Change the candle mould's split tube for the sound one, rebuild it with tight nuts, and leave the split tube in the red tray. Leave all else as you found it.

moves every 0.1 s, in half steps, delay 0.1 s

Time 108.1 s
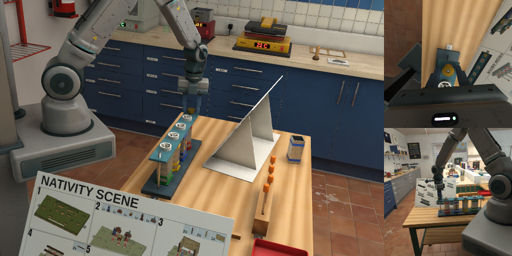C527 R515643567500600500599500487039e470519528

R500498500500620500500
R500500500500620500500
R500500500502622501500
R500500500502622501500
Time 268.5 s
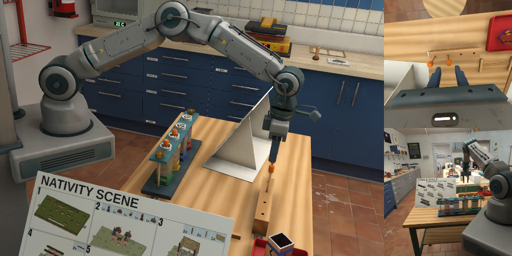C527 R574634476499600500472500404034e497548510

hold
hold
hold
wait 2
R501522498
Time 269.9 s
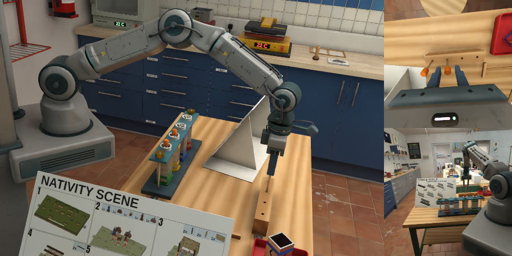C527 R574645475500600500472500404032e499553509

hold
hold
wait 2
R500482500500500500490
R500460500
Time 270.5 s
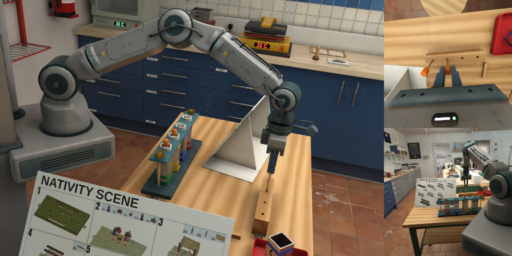C527 R574645475500600500472500404015e499553509

R500436500
R498424501
R492426508
R478440519
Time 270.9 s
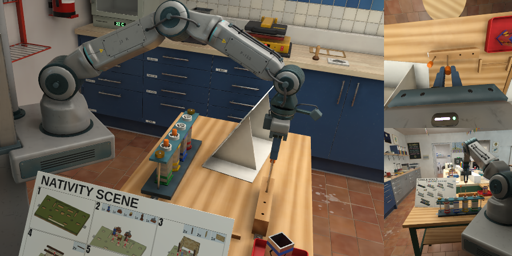C527 R574631476500600500472500404014e497548509

R456452540
R436460559
R423464570e433424554
R420468573e430430551
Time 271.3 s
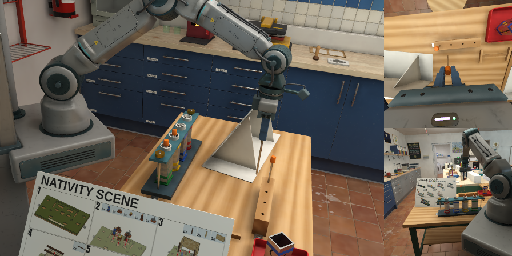C527 R563621485500600500472500404014e488535515

R420470573e426434544
R420470573e422440535
R420468573
R420470573
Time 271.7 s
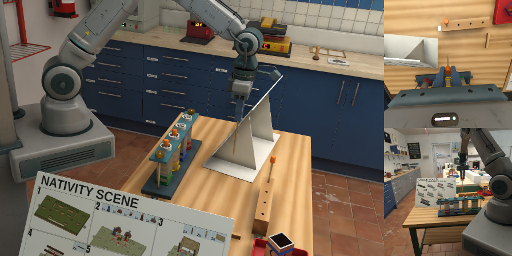C527 R546615501500600500472500404014e472521525

R420470573
R420470573
R420470573
R420472573
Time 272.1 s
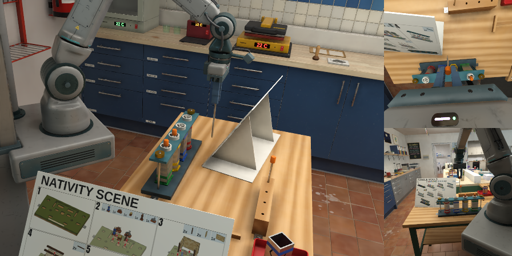C527 R527608519500600500472500404014e449509527

R422476572
R428482565
R445490549
R464496532
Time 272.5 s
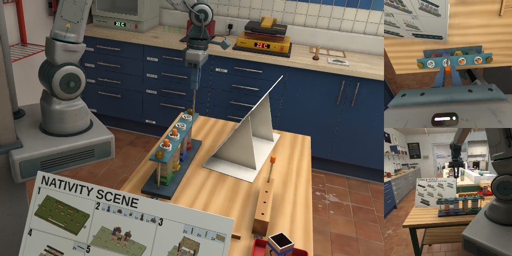C527 R512604532501600500472500404014e435504524

R483500516
hold
hold
hold
R500500500
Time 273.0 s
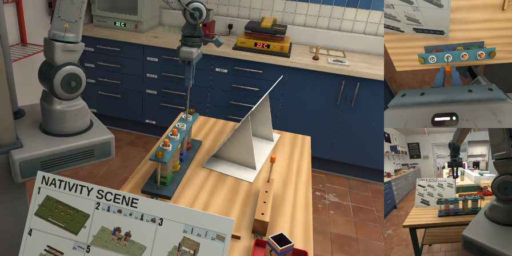C527 R510604534500600500472500404014e433503523

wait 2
R484504504
R471508509
R475516508498500499500
R488524505
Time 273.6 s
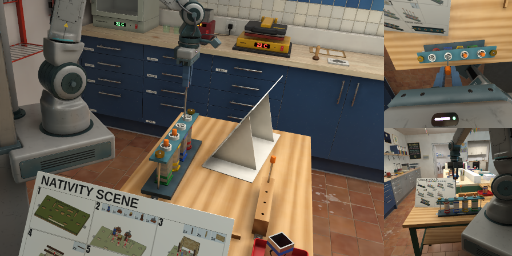C527 R507605535500600500472500404014e431503522

R498530501
R498532499
R498534499
R500540500
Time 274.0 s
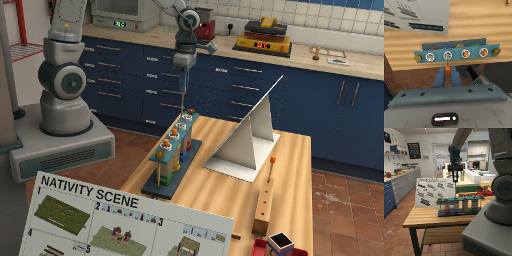C527 R506612535500600499472499404014e434504524

R502558501
R502574501
R500582500
R500578500
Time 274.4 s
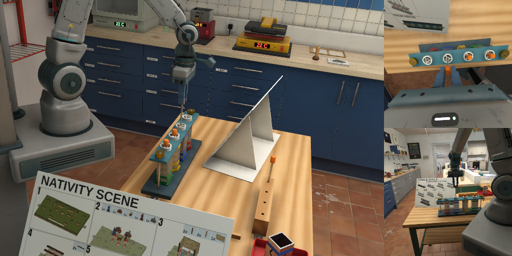C527 R506623535500600499472499404014e440506529

R501562498500500500500
R502546501
R500536500
R500530500
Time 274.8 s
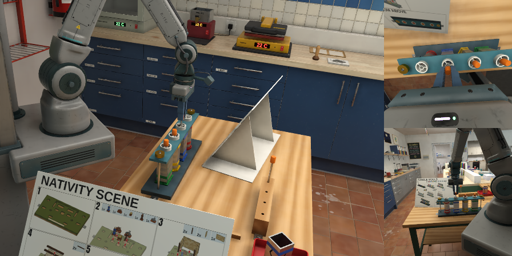C527 R506636535500600499472499404014e449510534

R500516500
R500504500
hold
hold
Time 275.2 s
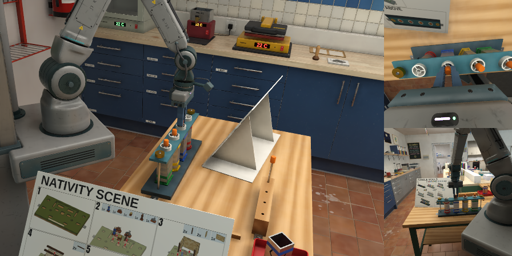C527 R506641535500600499472499404014e452512535

R500500500500500500520
hold
hold
hold
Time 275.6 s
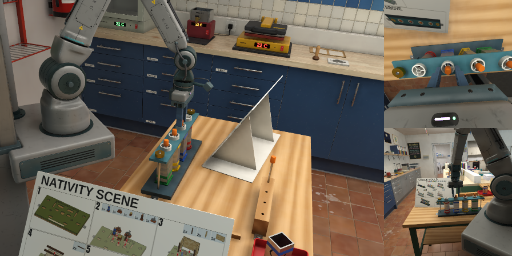C527 R506641535500600499472499404034e452512535

R500496500
R500478500
R503460497
R516456479
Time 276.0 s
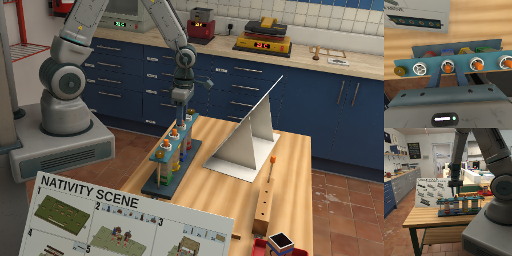C527 R506638536500600499472499404034e451511535

R532464457
R551474435
R563482420
R567486413
